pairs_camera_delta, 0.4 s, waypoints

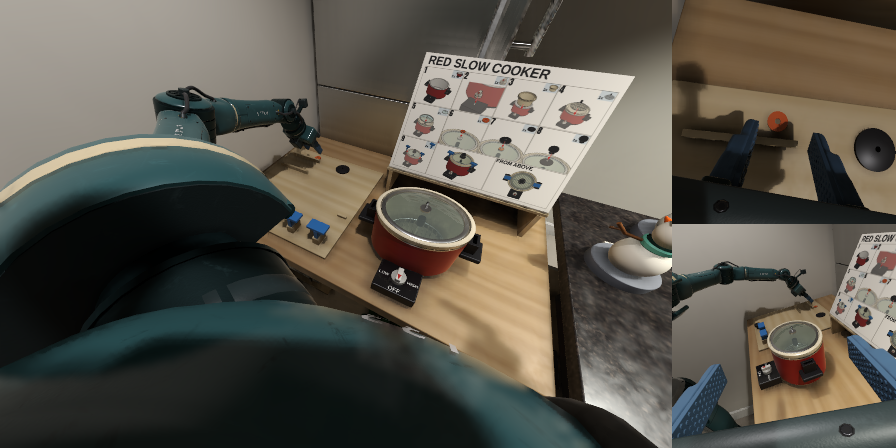R 485 26 192, -75 -36 55, 65 -57 51, 110. L -83 -280 826, 33 19 92, 82 42 -38, 46. Base. Head 50 49. Camera 503, 0 -66 -75

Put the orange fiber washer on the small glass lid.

R: position x=+0 y=+0 z=+0 | L: position x=-2 y=+0 z=+7 rotation rx=+0.1 ry=-0.8 rz=-0.6 | base forward=+0 left=+0 turn_left=+0.0
